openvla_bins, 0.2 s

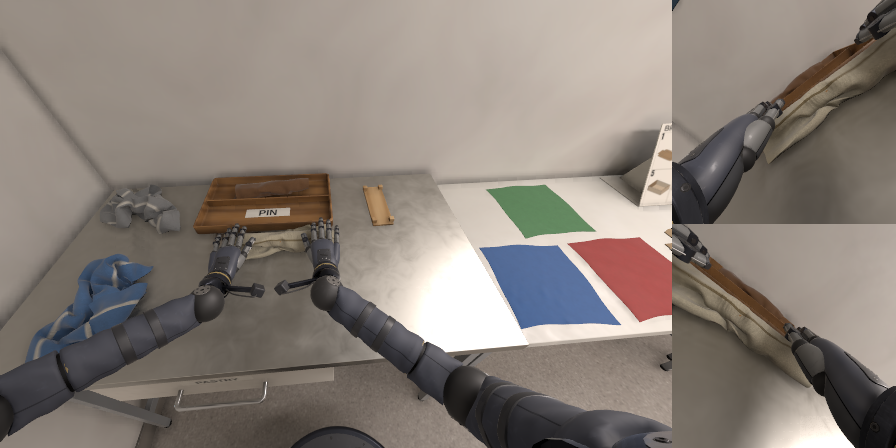R -48 96 771, -4 24 97, -8 -97 24, 27, tips 55 104 74, 27 139 100, 4 153 102, -17 145 98, -40 123 85. L -273 112 756, -5 25 97, 8 97 -25, 29, tips 56 -104 74, 27 -143 96, 4 -153 102, -18 -142 102, -40 -122 86. Base. Head -6 46. Camera 1482, 0 -70 -72

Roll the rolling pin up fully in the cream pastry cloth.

126 114 140 128 128 128 77 128 128 128 128 129 127 128 128 128 128 128 128 128 128 128 126 114 140 128 128 128 77 128 128 128 128 128 128 128 128 128 128 129 129 128 128 128 128 128 128 128 128
